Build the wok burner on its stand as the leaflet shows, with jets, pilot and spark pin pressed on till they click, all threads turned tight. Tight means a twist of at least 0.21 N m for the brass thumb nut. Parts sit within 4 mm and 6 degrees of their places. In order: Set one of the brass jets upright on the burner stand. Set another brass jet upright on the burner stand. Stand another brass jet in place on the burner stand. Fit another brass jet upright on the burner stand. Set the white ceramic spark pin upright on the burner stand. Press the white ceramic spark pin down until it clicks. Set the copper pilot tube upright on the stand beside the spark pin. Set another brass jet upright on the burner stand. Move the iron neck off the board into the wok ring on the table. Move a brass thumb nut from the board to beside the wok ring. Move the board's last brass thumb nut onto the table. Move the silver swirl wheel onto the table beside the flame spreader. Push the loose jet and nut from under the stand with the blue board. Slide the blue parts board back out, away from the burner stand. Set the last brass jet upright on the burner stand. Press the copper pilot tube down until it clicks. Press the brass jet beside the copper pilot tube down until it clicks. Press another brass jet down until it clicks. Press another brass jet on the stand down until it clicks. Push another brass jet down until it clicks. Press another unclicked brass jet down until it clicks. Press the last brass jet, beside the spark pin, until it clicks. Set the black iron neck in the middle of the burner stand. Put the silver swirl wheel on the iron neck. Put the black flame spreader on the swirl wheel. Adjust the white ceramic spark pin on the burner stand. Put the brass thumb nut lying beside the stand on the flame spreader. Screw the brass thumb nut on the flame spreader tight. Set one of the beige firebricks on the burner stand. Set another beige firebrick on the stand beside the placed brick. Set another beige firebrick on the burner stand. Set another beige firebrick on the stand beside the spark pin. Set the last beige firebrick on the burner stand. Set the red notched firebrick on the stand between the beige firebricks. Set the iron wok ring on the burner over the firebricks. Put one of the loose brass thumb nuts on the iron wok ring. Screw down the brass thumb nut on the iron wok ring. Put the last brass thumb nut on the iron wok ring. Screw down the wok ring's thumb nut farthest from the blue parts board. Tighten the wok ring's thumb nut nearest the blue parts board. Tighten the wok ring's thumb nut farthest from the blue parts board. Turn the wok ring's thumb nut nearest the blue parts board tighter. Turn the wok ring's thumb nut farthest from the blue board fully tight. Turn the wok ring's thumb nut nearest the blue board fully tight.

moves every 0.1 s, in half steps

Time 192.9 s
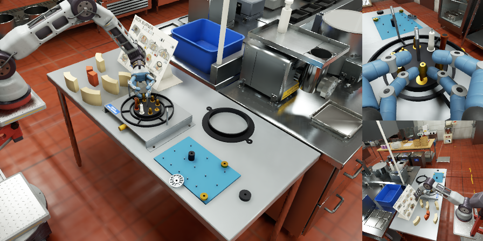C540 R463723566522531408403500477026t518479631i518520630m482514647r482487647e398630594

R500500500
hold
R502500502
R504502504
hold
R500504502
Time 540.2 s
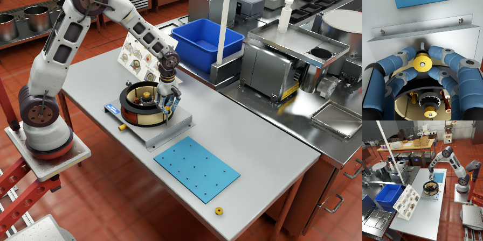C540 R492715526500600500421500439018t518483647i518517646m482516647r482483646e433585498

hold
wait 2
R500500500500476500500
R500500500500430500500
R500500500500398500500
R500500500500388500500
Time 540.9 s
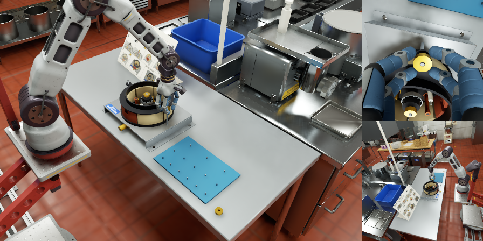C540 R492715526500600500454500411018t518483646i518517647m482517647r482483647e433585498

R500500500502386500500
R500500500502384500500
R500500500500384500500
R500500500500386500500
R500500500502386500500
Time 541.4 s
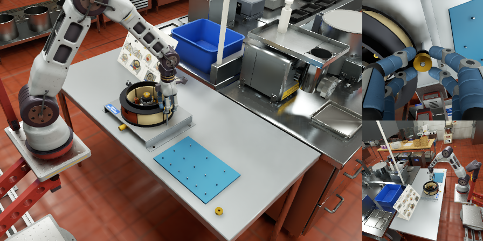C540 R492715526500600500554500416018t518483646i518517647m482517647r482483647e433585498

R500500500502386500500
R500500500500386500500
R500500500500386500500
R500500500502386500500
R500500500502386500500
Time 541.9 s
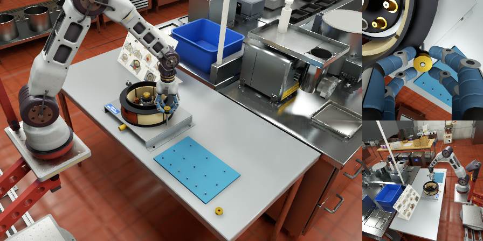C540 R492715526500600500600500506018t518483646i518517647m482517647r482483647e433585498

R500500500500386500500
R500500500500384500500
R500500500502384500500
R500500500502386500500
R500500500500386500500
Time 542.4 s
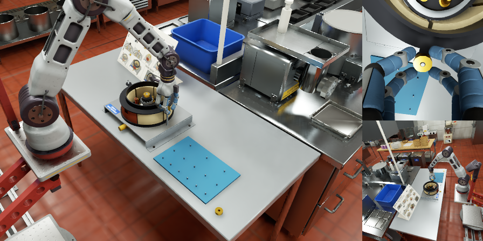C540 R492715526500600500544500590018t518483646i518517647m482517647r482483647e433585498

R500500500500386500500
R500500500500386500500
R500500500502386500500
R500500500502384500500
R500500500500386498500
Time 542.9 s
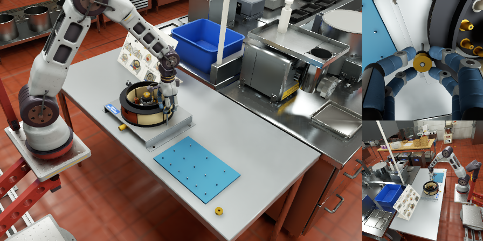C540 R492715526500600500444499583018t518483646i518517647m482517647r482483647e433585498

R500500500500386498500
R500500500500386500500
R500500500500410500500
R500500500500456500500
R500500500500488500500
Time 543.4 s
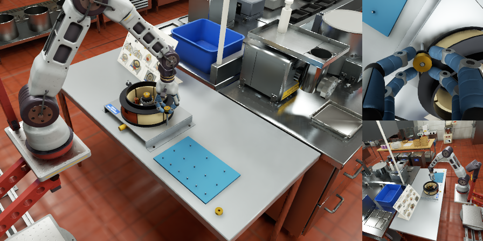C540 R492715526500600500401500515018t518483646i518517647m482517647r482483647e433585498

hold
hold
Rt500503500i500497500m500496500r500504500
Rt500505500i500495500m500495500r500505500
Ri500495500m500495500r500505500
Rt500504500i500495500m500496500r500504500
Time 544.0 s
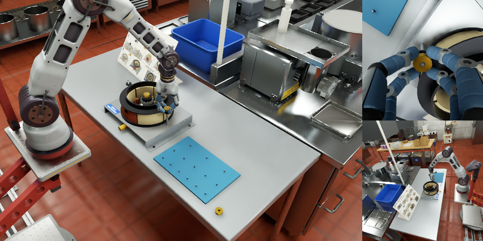C540 R492715526500600500401500514009t518488646i518513647m482512647r482487647e433585498

Rt500503499i500495498m500494498r500506498
Rt500507498i500490496m500489496r500511496
Rt500510496i500486494m500485494r500515494
Rm500487494r500514494
Rm500489495r500511495
Rt500505498i500493498m500493497r500507497
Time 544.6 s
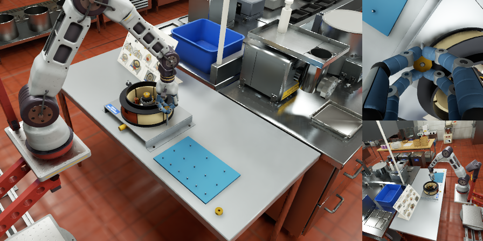C540 R492715526500600500401500514000t519493645i518507645m482507645r482493645e433585498

R500498500500526500500t500503499i500496499m500495498r500505498
R500498500500570500500t500502499i500497499m500497499r500503499
R500500500500602500500t500501499i500498499m500498499r500502499
R500500500500612500500t499501500i500499500r500501500
R500500500500614500500t499501500m500499500
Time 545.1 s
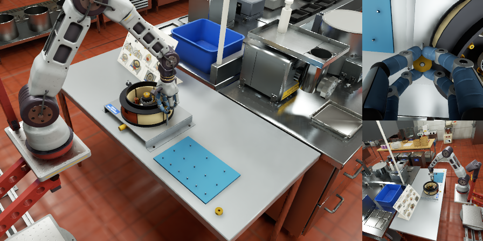C540 R492715526500600500429500571000t519492646i518507645m482508646r482493646e433585498

R500500500500616500500t499500500i500500501r500501500
R500500500500616500500r500500499
R500500500500614502500m500499500
R500500500500614502500i500501500r500499500
R500500498498616500500m500500499
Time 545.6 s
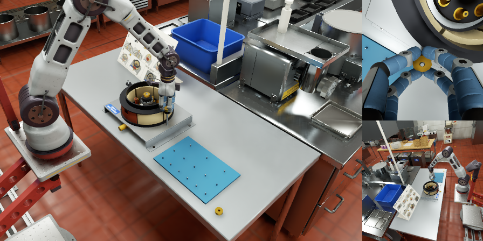C540 R492715526500600501527500596001t518491646i518507646m482508646r482492645e433585498

R500500498498616500500
R500502500500614500500
R500500500500614500500
R500500500500616500500i500499500m500499500r500501500
R500500500500616500500t500501500m500498500r500502500
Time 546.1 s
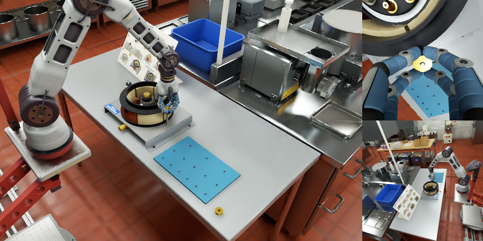C540 R492715526500600500597500523001t518491646i518508646m482509646r482492646e433585498

R500500500500614500500i500498499m500497499r500502499
R500500500498614500500m500498499
R500500500498614500500i500499500r500501500
R500500500500616500500m500499500
R500500500500616500500i500501500r500501500
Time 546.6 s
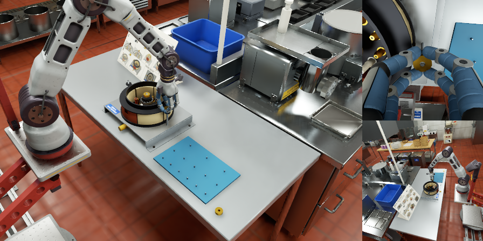C540 R492715526500600500568500427001t519491646i518508646m482509646r482492646e433585498

R500502500500614500500r500500499
R500502500500614500500m500499500
R500500500500616500500t499500500
R500500500500616500500r500500501
R500500500498614500500
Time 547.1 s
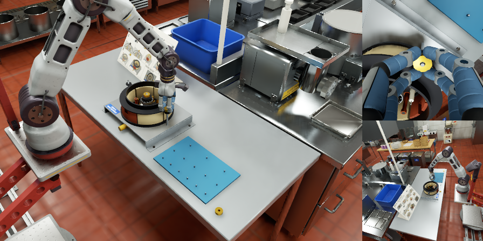C540 R492715526500600500470501405001t518491646i518508646m482509646r482492646e433585498

R500500500498614502500
R500502500500590500500
R500500500500546500500
R500500500
hold
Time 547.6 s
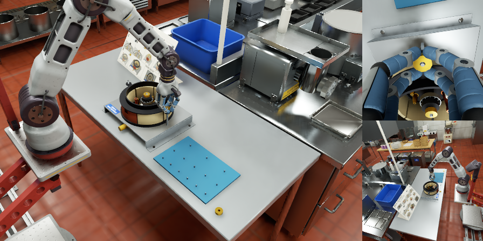C540 R492715526500600500420500440002t518491646i518508646m482509646r482492646e433585498

hold
Rt500499500i500501501m500501500r500499500
Rt500497500i500504501m500504500r500496500
Rt500493500i500507501m500507500r500492500
Rt500493500i500508500m500507500r500492500
Ri500507500m500506500r500493500
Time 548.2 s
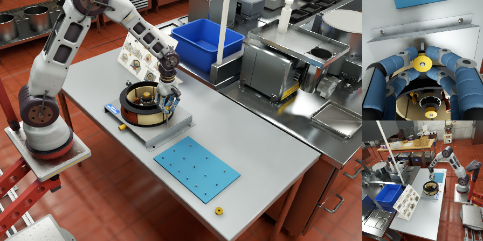C540 R492715526500600500420500440013t518485646i518514646m482514646r482486646e433585498

Rm500503500
Ri500502500
Rr500500501
R500500500500474500500
R500500500500430500500
